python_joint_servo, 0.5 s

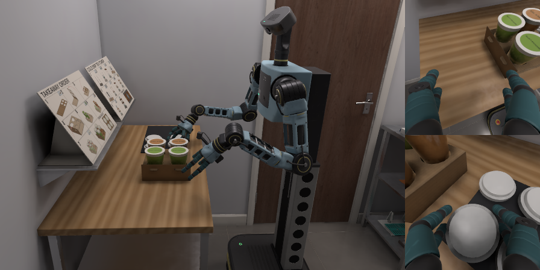R joints 2 23 -9 102 42 -58 64, 534 -193 49, 58 41 -71, 58 -82 0, 68, tips 18 -43 131, 19 42 131, -19 54 130, -19 -54 130. L joints -14 12 20 133 37 -81 67, 449 292 150, 67 -24 -71, -34 -94 0, 112, tips 19 66 131, 19 -66 131, -19 -66 131, -19 66 131. Torso joints 793. Base. Camera 488 1390 717, -6 -93 -37, -100 6 2
right.servo_j([0.032, 0.407, -0.153, 1.787, 0.733, -1.014, 1.113])
right.gripper.move(0.068)
right.move_thumb(0.018, -0.043, 0.131)
right.move_index(0.019, 0.042, 0.131)
right.move_middle(-0.019, 0.054, 0.130)
right.move_ring(-0.019, -0.054, 0.130)
left.servo_j([-0.240, 0.202, 0.351, 2.320, 0.653, -1.415, 1.163])
left.gripper.move(0.112)
left.move_thumb(0.019, 0.066, 0.131)
left.move_index(0.019, -0.066, 0.131)
left.move_middle(-0.019, -0.066, 0.131)
left.move_ring(-0.019, 0.066, 0.131)
torso.move(0.793)
base.move(0.000, 0.000, 0.000)

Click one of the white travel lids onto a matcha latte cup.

right.servo_j([0.197, 0.418, -0.160, 1.996, 0.712, -1.318, 1.311])
right.gripper.move(0.070)
right.move_index(0.019, 0.043, 0.131)
right.move_middle(-0.019, 0.026, 0.128)
right.move_ring(-0.019, -0.026, 0.129)
left.servo_j([-0.239, 0.202, 0.352, 2.319, 0.654, -1.415, 1.163])
left.move_thumb(0.019, 0.066, 0.132)
